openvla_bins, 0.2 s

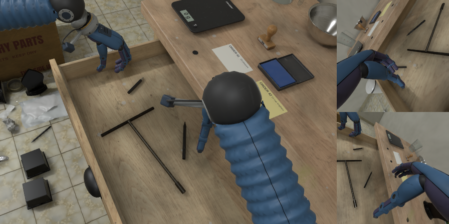R 89 24 705, -10 57 81, 31 -76 58, 116, tips 15 -27 139, 23 111 142, 6 111 142, -11 111 137. L -184 -139 980, -13 58 81, -99 1 -16, 39, tips 15 -12 144, 23 -65 142, 6 -66 142, -10 -67 137. Camera 852, 10 -57 -81

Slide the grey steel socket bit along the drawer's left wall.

128 128 128 128 128 128 255 128 128 128 128 128 128 128 128 128 128 128 128 141 133 142 124 143 152 81 128 130 127 129 123 129 128 125 129 128 128 128
